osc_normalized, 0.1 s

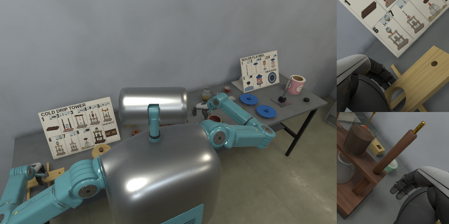R 402 -436 210, -1 0 -100, 97 25 0, 74, tips 15 2 124, 21 91 125, 4 91 126. L 446 491 90, 0 0 -100, -100 6 0, 53, tips 15 -12 124, 21 -80 125, 4 -80 125. Base. Camera -396 171 1104, 68 -33 -65, -42 -91 2

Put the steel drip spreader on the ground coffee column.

[0.000, 0.000, 0.000, 0.000, 0.000, 0.000, -0.54, 0.000, 0.000, 0.000, 0.000, 0.000, 0.000, 0.000, 0.000, 0.000, 0.022, -0.121, 0.080, 0.006, 0.000, -0.040, 0.20, 0.000, 0.000, 0.000, 0.000, 0.000, 0.000, 0.000, 0.000, 0.000, 0.000, 0.000, 0.000]
